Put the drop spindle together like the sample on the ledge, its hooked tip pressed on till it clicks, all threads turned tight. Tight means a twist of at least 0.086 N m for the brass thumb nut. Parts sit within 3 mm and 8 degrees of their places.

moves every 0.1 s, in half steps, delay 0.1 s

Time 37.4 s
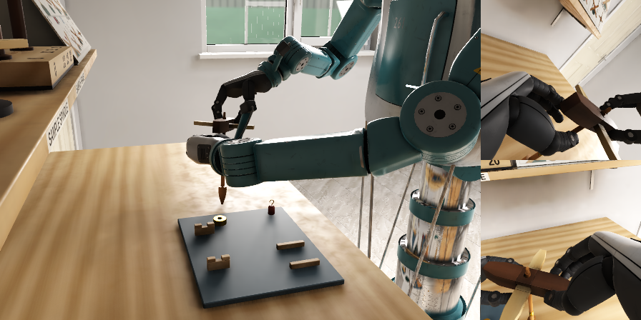C519 R495555474478572434406501533019t514529624i523563626m506563625e570529558 L489562455526517595596487476023t515473624i524434625m507434626e565533380

R500500500
hold
hold
R500500502500502498500 L494496477t500505500i500495500m500495499
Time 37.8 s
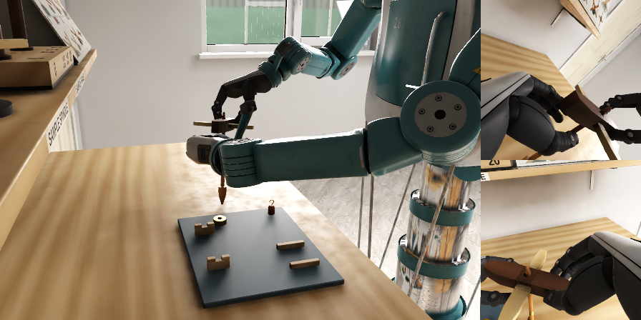C519 R495555474478572434406501533019t515529624i523563626m506563625e570529558 L489562455526517595596487476023t515473624i524434625m507434626e565533380

R498502502 L489492449t500508500i500492500m500492499
R498504500500502500500 L487490420498500502500e496486455
R498506498 L489492406495502503500
R499508496502500498500 L493500421486506508500
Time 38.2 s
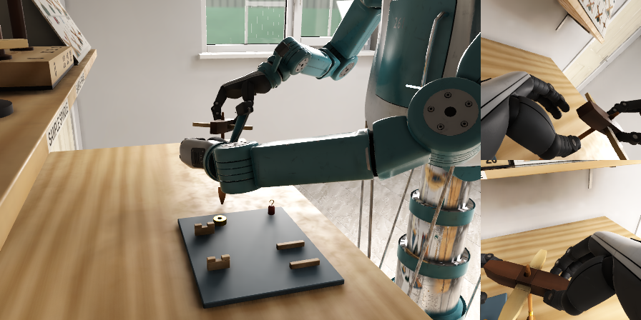C519 R494556474477572434406502534019t515529624i523563626m506563625e570530557 L487561440526519595596487476038t515480624i524426625m507426625e565531372

R499510496504500499500 L496510448475508514500
R499512494506500499500 L499516471468510516500
R500512492506500499500 L501518482466512518500
R500512490506500499500 L503520486466512518500
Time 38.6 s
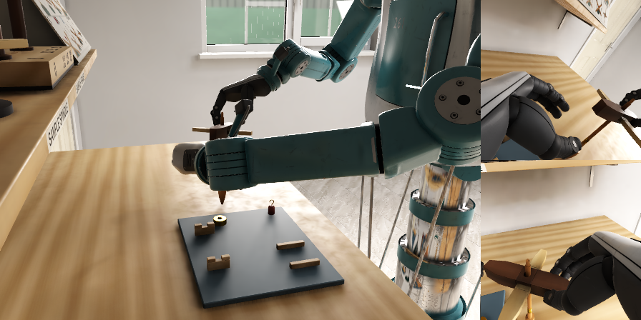C519 R494558472478575437406501534019t515529624i523563626m506563625e569531555 L487564432529541586595492471039t515480624i524426625m507426625e563527366

R498512491504500499500 L500518488468510518500
R497510493504500499500 L502520488468510518500
R499508494 L503520486468510518500
R499506496502500498500 L503520486468510516500
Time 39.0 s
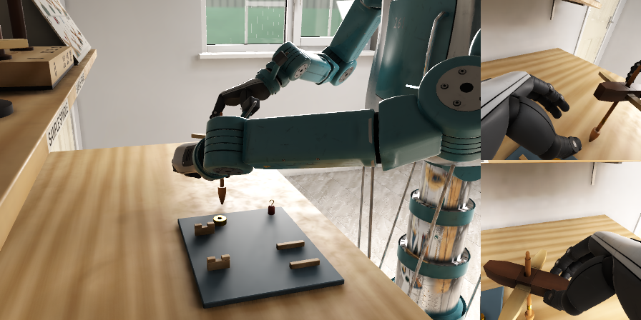C519 R494560471479577440406501534019t515529624i523563626m506563625e568533552 L487570428528564571594498465039t515480624i524426625m507426625e562524362

L502518488466510516500
R500500498 L502518490468510516500e491480482
L502518488470510517500
L502514490477508514500
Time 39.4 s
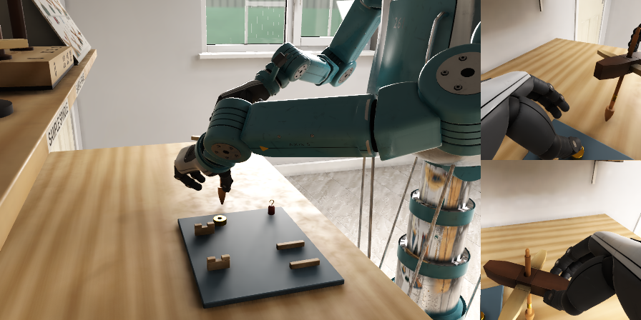C519 R494561470479577440406501534019t515529624i523563626m506563625e568533551 L488574425524582552591500458039t515480624i524426625m507426625e561521359

L503510494484506509500
L500506498
hold
L500500500
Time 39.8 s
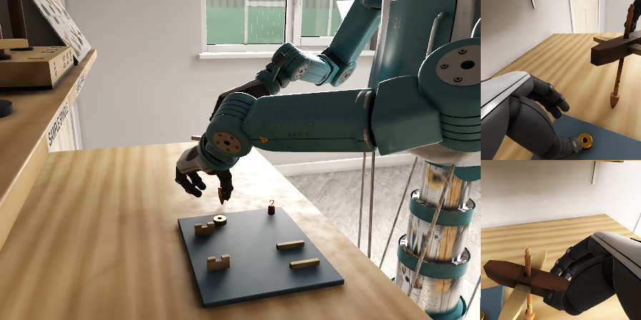C519 R494561470479577440406501534019t515529624i523563626m506563625e568533551 L488576424522586545590500456039t515480624i524426625m507426625e561520358

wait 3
Lt500501500i499498500m500501500
Lt500508501i498491502m499509496
Lt500519501i495480501m498524480
Lt501526499i495476499m499529460
Lt501524498i494479497m501520460
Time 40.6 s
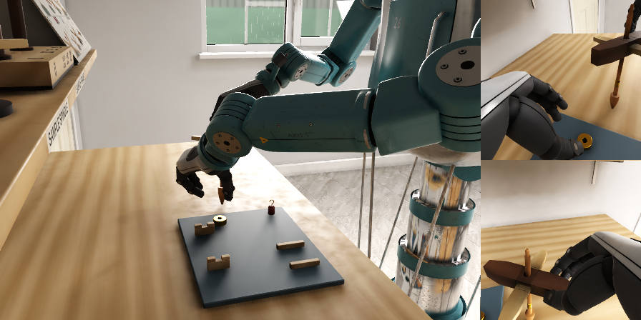C519 R494561470479577440406501534019t515529624i523563626m506563625e568533551 L488576424522586545590500456050t514493626i521411627m505444612e561520358

Li496488497m501506475
Lm501501490
Lm500500495
Lm500500496
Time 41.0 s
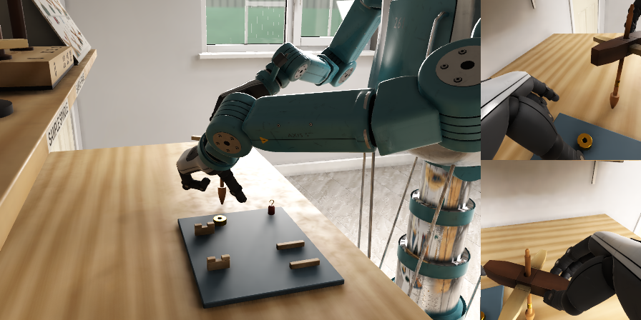C519 R494561470479577440406501534019t515529624i523563626m506563625e568533551 L488576424522586545590500456071t515512623i516395624m506457578e561520358

hold
hold
L500502500498500500500t500497501i500502501
L501516504t499489502i499512502
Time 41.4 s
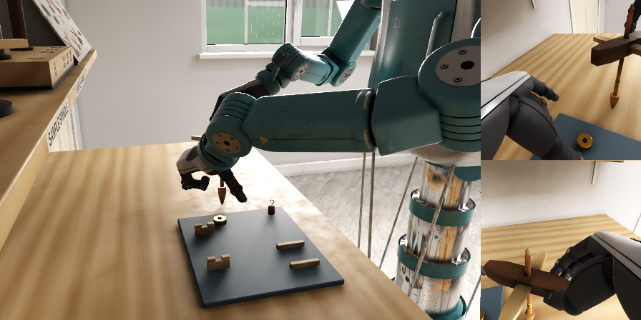C519 R494561470479577440406501534019t515529624i523563626m506563625e568533551 L488576424522587545590500456071t515512623i516395624m506457575e561520358

L505532507t500485501i499517498
L506546509t500487499
L506548511t500491495i500510490
L504542511t500491489i501511485
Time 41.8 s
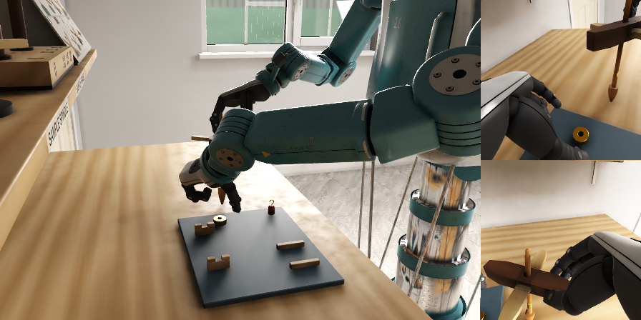C519 R494561470479577440406501534019t515529624i523563626m506563625e568533551 L489585426522587545590500456044t515495623i515414621m506457574e561523362

L503530507t500489484i501511487
L502516502t501490487i501508493
L502506502i500502498
Li500502499
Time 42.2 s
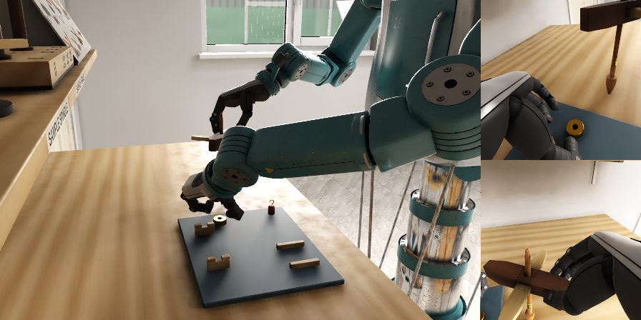C519 R494561470479577440406501534019t515529624i523563626m506563625e568533551 L489589427522587545590500456026t516483608i516426608m506457574e561525365

Lt500498499
Lt500497499i501503499m500500499
Lt500498499i500501500m500499500
L500502500i500501500m500500499
L503512507i499499500m500500501
L506524513i500499500
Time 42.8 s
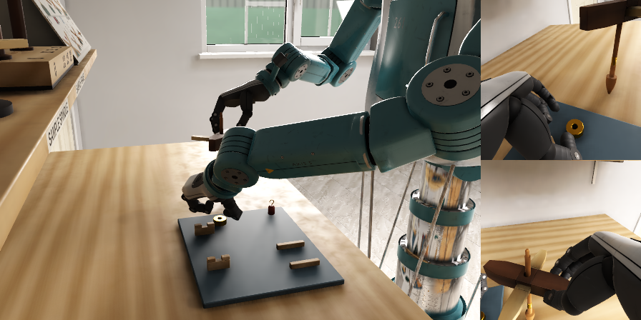C519 R494561470479577440406501534019t515529624i523563626m506563625e568533551 L490590427522587545590500456022t516480606i517427607m506456574e561525366

L508526514
L508524514t500499500i500503500
L506522511t501496500i501505500
L504518509m500500499
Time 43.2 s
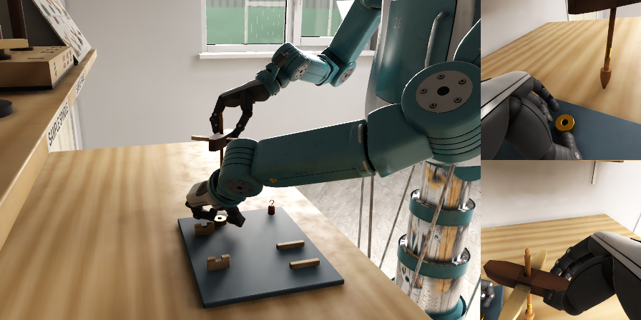C519 R494561470479577440406501534019t515529624i523563626m506563625e568533551 L491595430522587545590500456020t516479606i517429607m506456575e562528369

Lt501496500i501504500
Li500504500
Lt500498500i500504500
Lt500497500i500504500
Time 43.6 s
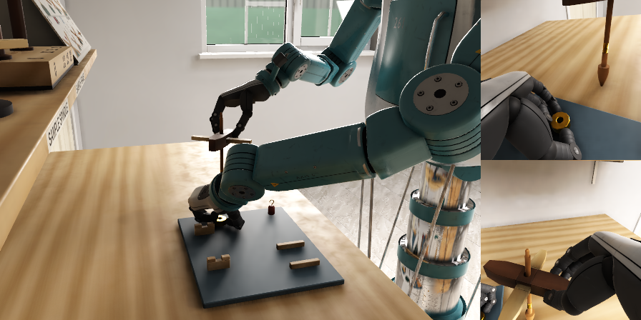C519 R494561470479577440406501534019t515529624i523563626m506563625e568533551 L491596431522587545590500456013t517474606i517435607m506457574e562528370

Lt500497500i500504500
Lt500501500i500501500
Rt505527490i498484494m499490496 Lt500498499i501503499m500500499
Lt500494498i501506497m500500497
Lt500492497i501507496m500500497
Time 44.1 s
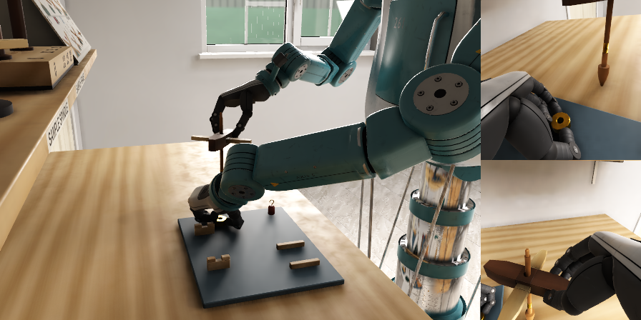C519 R494561470479577440406501534019t516529624i524563626m506563625e568533551 L491596431522587545590500456011t517473606i518436608m506457573e562528370

Lm500500497
L500496500t501492497i502509496m500500497
L500478500m500500497
L500454500m500500497
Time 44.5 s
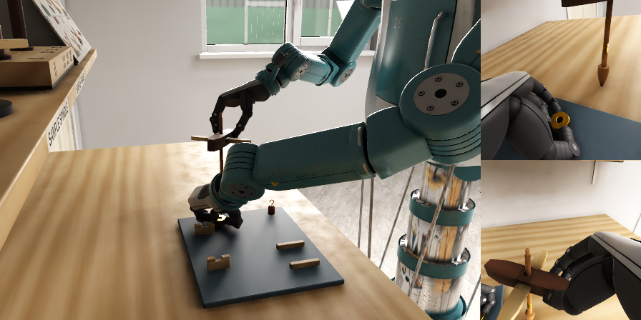C519 R494561470479577440406501534019t516529624i524563626m506563625e568533551 L491594431522587545590500456010t518472606i518435608m506456569e562527369

R500500500 L499430504i501510496m500500497
L497414506498500500500e488466457
L494404511494500499500m500500497e479458463
L491400517492500498500e474456477
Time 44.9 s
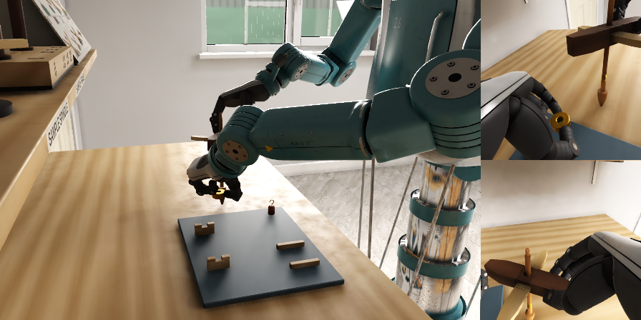C519 R494561470479577440406501534019t516529624i524563626m506563625e568533551 L491577432522588543590499456010t518472606i517435608m506456565e560521361

L488398528492500498500e467458494
L484400540492500498500m500499499e460458509
Re493496503 L482410553494500499500e454460528
L479420565494500499500
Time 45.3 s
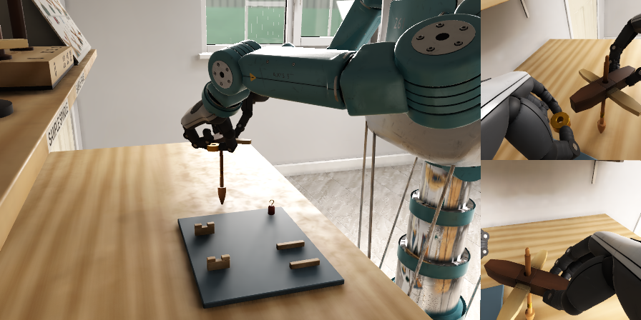C519 R494561470479577440406501534019t516529624i524563626m506563625e567533552 L487556440522590538590496457011t518472606i517435608m506456563e552512362

Rm500491497 L490436575494500499500
L501454578
L510478563
L514496543
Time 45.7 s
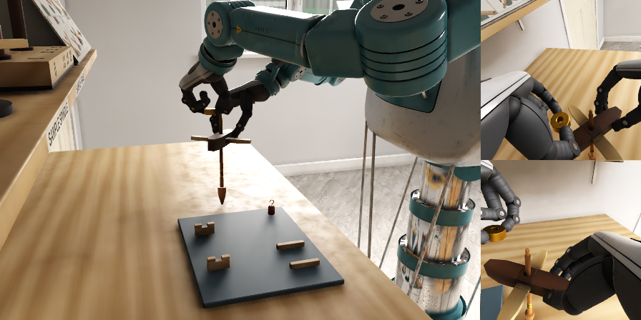C519 R494561471479577440406501534019t516529624i524563626m506563625e567533552 L487546455523591535590494457011t518472606i517435608m506456563e545507372

L512502523
hold
hold
hold
L506500511502500502500
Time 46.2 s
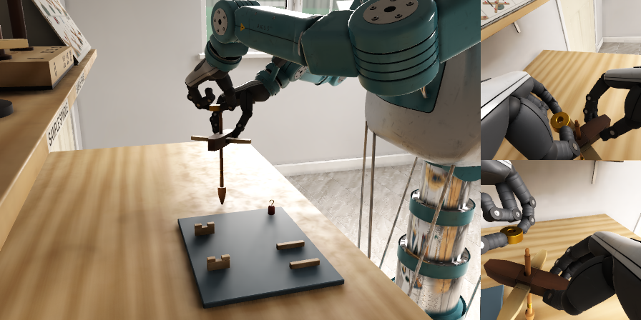C519 R494561470479577440406501534019t516529624i524563626m506563625e567533552 L488547458523591535590494457011t518472606i517435608m506456563e545508374

L512500523503502505500
L514500525503502505500
L511502518
L506506511
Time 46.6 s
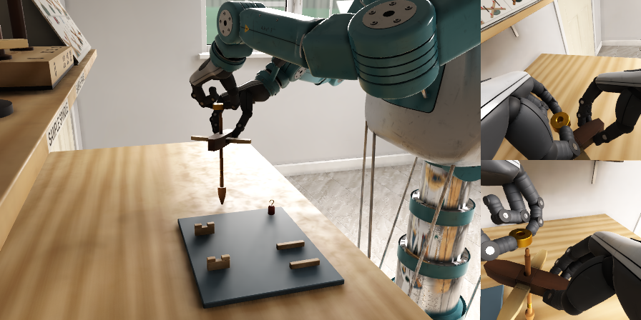C519 R494561470479577440406501534019t516529624i524563626m506563625e567533552 L490547462521591537590497456011t518472606i517435608m506456563e545509375

L503508505
L500510500
L500512498
L500514498
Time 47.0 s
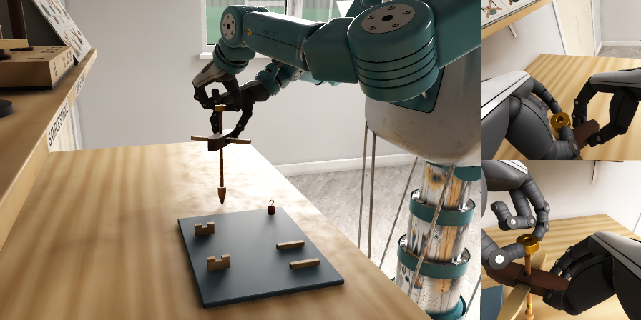C519 R494561470479577440406501534019t516529624i524563626m506563625e567533552 L491548463521591537590497456011t518472606i517435608m506456563e546511376

L500516498
L498518498
L501522496
L501526496
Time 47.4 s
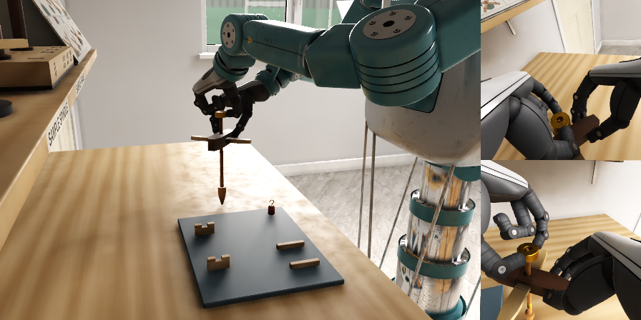C519 R494561470479577440406501534019t516529624i524563626m506563625e567533552 L491552463521591537590498456011t518472606i517435608m506456563e547512376

L501534494t498493498m500499499
Rt503526490 L500524498
L500520498
L500516498
